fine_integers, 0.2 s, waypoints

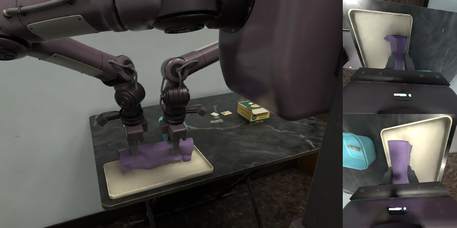R 411 132 815, 24 -1 -97, -97 4 -24, 37. L 414 266 836, 24 0 -97, 97 -2 24, 23. Base. Camera -282 368 1272, 86 -29 -42, -33 -94 -3
41094,13191,81479,-20533,21330,-2618,3723,41406,26561,83559,21178,20686,2545,2280,0,0,0

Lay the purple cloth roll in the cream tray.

39431,13220,80787,-20705,21298,-2597,3443,39778,26556,82806,21182,20704,2476,2045,-1,1,0
